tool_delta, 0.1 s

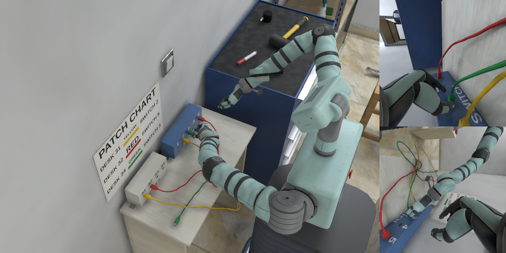R 121 1279 1234, -66 68 31, -44 -2 -90, 16, tips 12 20 104, 13 59 105, 5 37 62. L 5 1446 1212, -64 68 35, -45 3 -89, 15, tips 13 -20 104, 13 -59 105, 5 -36 61. Camera 2310, -1 76 65, 100 1 0

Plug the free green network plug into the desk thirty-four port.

R500500500500500500501t500499500i500500500m500500500 L492510474494500495499t500500500i500500500m500499500
